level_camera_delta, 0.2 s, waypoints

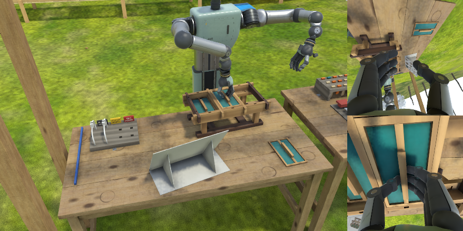R 280 1044 1634, 7 100 2, 97 -7 24, 8, tips 0 -16 144, 23 10 145, 0 10 146, -23 10 146. L 708 871 1635, -43 82 -38, 26 -29 -92, 34, tips 0 27 145, 23 -25 146, 0 -25 147, -23 -25 147. Base. Camera 1251, -3 59 81, 100 6 0

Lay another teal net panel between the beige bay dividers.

R501509500500500500492t500526487i500483491m500482491r500483492 L500500500500500500501t500500500i500500500m500500500r500500500 B500500500
